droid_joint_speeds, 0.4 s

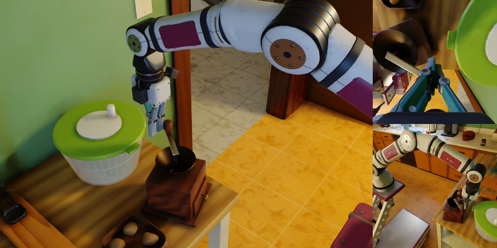R joints 72 55 -18 59 16 68 -89, 331 -667 1034, 1 0 -100, 0 -100 0, 0. Torso joints 485. Camera 847 -91 1653, -58 -52 -62, -65 76 -3

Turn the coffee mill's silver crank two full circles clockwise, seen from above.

[0.09, -0.25, 0.00, 0.50, -0.02, -0.25, -0.20, 1.00, 0.000]
